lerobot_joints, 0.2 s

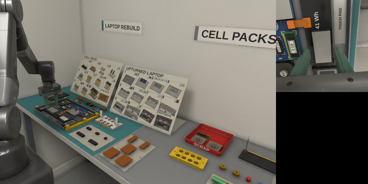R joints -50 40 94 0 45 -39, 407 319 54, 1 1 -100, -100 0 -1, 46. Torso joints 445. Base. Camera -93 -727 553, 73 59 -35, 64 -77 3
{"j1.pos": -50.5, "j2.pos": 40.4, "j3.pos": 94.0, "j4.pos": 0.0, "j5.pos": 45.0, "j6.pos": -39.4, "grip.pos": 42, "t1.pos": 444.8, "forward.pos": 0.0, "left.pos": 0.0, "turn_left.pos": 0.0}

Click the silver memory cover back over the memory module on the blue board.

{"j1.pos": -50.5, "j2.pos": 40.5, "j3.pos": 94.1, "j4.pos": 0.1, "j5.pos": 44.9, "j6.pos": -39.5, "grip.pos": 42, "t1.pos": 444.9, "forward.pos": 0.0, "left.pos": -0.2, "turn_left.pos": 0.0}
